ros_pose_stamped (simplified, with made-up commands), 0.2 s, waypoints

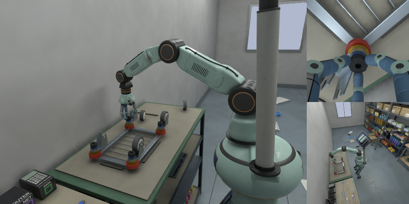R 618 -138 105, 0 0 -100, 97 25 0, 27, tips 0 -21 146, 20 11 146, -18 11 147. Base. Camera 15 852 607, 38 -86 -34, -92 -39 -4
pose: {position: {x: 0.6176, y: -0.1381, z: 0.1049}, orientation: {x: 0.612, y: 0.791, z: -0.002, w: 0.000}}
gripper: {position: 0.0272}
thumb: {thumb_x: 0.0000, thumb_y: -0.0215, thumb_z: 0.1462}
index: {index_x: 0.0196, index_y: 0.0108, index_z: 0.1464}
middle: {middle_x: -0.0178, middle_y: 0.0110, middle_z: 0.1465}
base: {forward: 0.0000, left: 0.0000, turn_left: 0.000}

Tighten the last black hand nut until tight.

pose: {position: {x: 0.6176, y: -0.1381, z: 0.1049}, orientation: {x: 0.771, y: 0.637, z: -0.002, w: 0.000}}
gripper: {position: 0.0113}
thumb: {thumb_x: 0.0000, thumb_y: -0.0127, thumb_z: 0.1428}
index: {index_x: 0.0052, index_y: 0.0035, index_z: 0.1409}
middle: {middle_x: -0.0072, middle_y: 0.0042, middle_z: 0.1410}
base: {forward: 0.0000, left: 0.0003, turn_left: 0.000}
